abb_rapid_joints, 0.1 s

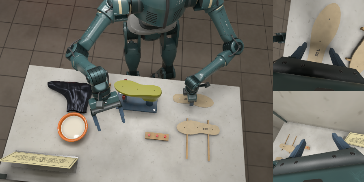R joints 69 45 -31 88 -123 88 13, 626 -328 400, 70 12 -71, 17 -98 0, 90. L joints 56 28 -79 92 -128 94 141, 452 144 26, 5 20 -98, 98 -18 1, 76. Torso joints 443. Base. Camera 865 -302 1346, -35 10 -93, 17 98 4
T_ROB_R: MoveAbsJ [69.4,45.0,-31.3,87.9,-123.3,87.8,12.6], vmax, fine, tool0;
T_ROB_R: g_MoveTo 90.1;
T_ROB_L: MoveAbsJ [55.9,28.1,-78.6,92.0,-127.9,94.4,141.5], vmax, fine, tool0;
T_ROB_L: g_MoveTo 76.3;
Set_torso [442.9];
Set_base [0.0,0.0,0.0];

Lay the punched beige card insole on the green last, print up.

T_ROB_L: MoveAbsJ [55.5,28.0,-78.5,91.1,-127.6,93.6,140.8], vmax, fine, tool0;
Set_base [-0.1,0.2,0.0];
